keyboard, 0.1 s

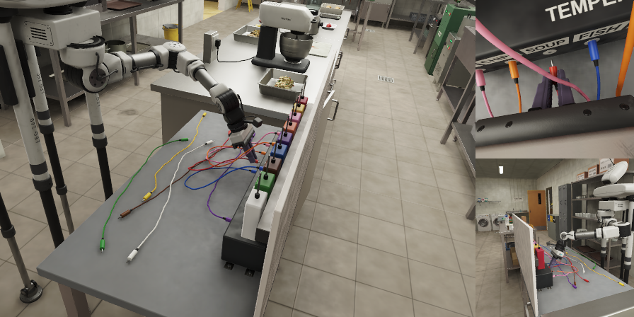R 113 671 1040, 47 87 -15, -33 1 -94, 10. Base. Camera 717, 5 55 84, 100 -9 0

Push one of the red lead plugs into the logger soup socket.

> d2 s1 x10
